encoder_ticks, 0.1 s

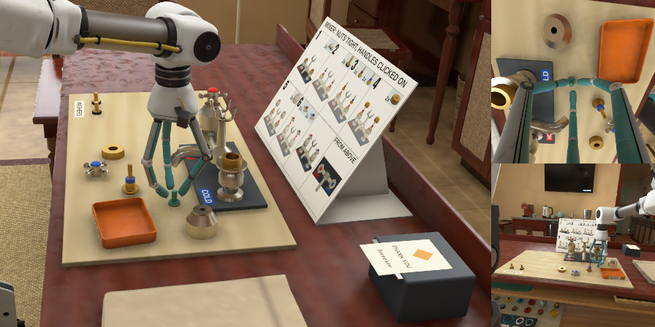R joints 49 54 -62 75 -111 77 48, 540 -369 42, 0 0 -100, -86 52 0, 21, tips 0 -17 199, 15 9 199, -15 8 199. Torso joints 434. Base. Camera 298 -1375 626, 31 83 -45, 94 -33 6
2608,2667,1342,2898,790,2927,2594,21,0,-17,199,15,9,199,-15,8,199,434,0,0,2048

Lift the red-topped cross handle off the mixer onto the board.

2640,2687,1352,2941,803,2978,2612,40,0,-29,199,25,15,199,-25,14,199,434,0,0,2048
